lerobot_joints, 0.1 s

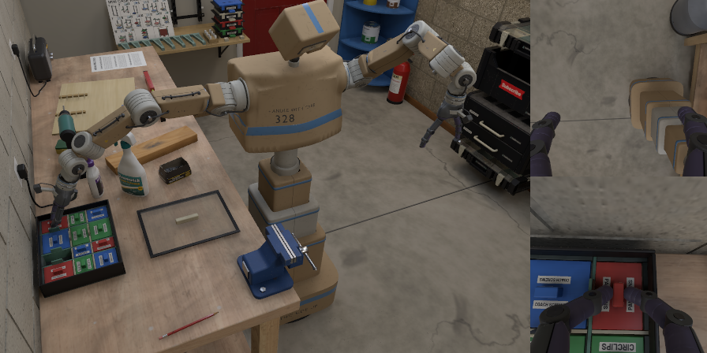R joints -42 114 -61 53 10 27 -68, 129 -903 935, 0 -47 -88, -100 0 0, 10, tips 0 -14 146, 0 13 146. L joints 142 20 -145 67 -84 54 -153, 440 356 1147, 0 0 -100, 0 -100 0, 126, tips 0 75 146, 0 -74 147. Torso joints 500. Base. Camera 1326 -684 1965, -71 32 -63, 39 92 2
{"right_j1.pos": -41.9, "right_j2.pos": 114.0, "right_j3.pos": -60.9, "right_j4.pos": 53.3, "right_j5.pos": 9.8, "right_j6.pos": 26.6, "right_j7.pos": -67.5, "right_grip.pos": 8, "right_thumb_x.pos": 0.0, "right_thumb_y.pos": -14.0, "right_thumb_z.pos": 145.5, "right_index_x.pos": 0.0, "right_index_y.pos": 12.9, "right_index_z.pos": 145.8, "left_j1.pos": 141.8, "left_j2.pos": 19.9, "left_j3.pos": -145.2, "left_j4.pos": 67.5, "left_j5.pos": -83.6, "left_j6.pos": 54.4, "left_j7.pos": -153.3, "left_grip.pos": 100, "left_thumb_x.pos": 0.0, "left_thumb_y.pos": 74.5, "left_thumb_z.pos": 146.0, "left_index_x.pos": 0.0, "left_index_y.pos": -74.1, "left_index_z.pos": 146.5, "t1.pos": 500.4, "forward.pos": 0.0, "left.pos": 0.0, "turn_left.pos": 0.0}

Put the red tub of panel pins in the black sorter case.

{"right_j1.pos": -39.5, "right_j2.pos": 115.3, "right_j3.pos": -63.4, "right_j4.pos": 54.0, "right_j5.pos": 10.3, "right_j6.pos": 27.5, "right_j7.pos": -67.4, "right_grip.pos": 11, "right_thumb_x.pos": 0.0, "right_thumb_y.pos": -14.5, "right_thumb_z.pos": 145.8, "right_index_x.pos": 0.0, "right_index_y.pos": 15.6, "right_index_z.pos": 146.6, "left_j1.pos": 141.8, "left_j2.pos": 20.0, "left_j3.pos": -145.2, "left_j4.pos": 67.5, "left_j5.pos": -83.5, "left_j6.pos": 54.4, "left_j7.pos": -153.4, "left_grip.pos": 100, "left_thumb_x.pos": 0.0, "left_thumb_y.pos": 74.5, "left_thumb_z.pos": 146.0, "left_index_x.pos": 0.0, "left_index_y.pos": -74.1, "left_index_z.pos": 146.5, "t1.pos": 500.4, "forward.pos": 0.1, "left.pos": 0.0, "turn_left.pos": 0.0}
